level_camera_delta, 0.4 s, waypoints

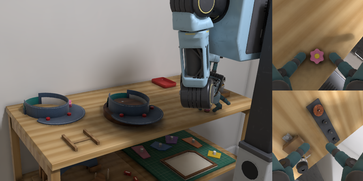R 378 441 1548, -14 93 35, -5 -36 93, 112, tips 19 -89 118, 19 88 118, -19 23 131, -19 -23 131. L 351 537 1323, 14 74 66, 98 0 -21, 112, tips 18 88 118, 19 -88 118, -19 -30 131, -19 30 131. Base. Camera 1365, 2 34 94, 100 -5 0

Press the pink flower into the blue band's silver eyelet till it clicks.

R500500500i500500500m500500499r500500500 L500501500500500500500t500500500i500500500m500501500r500499500 B500500500
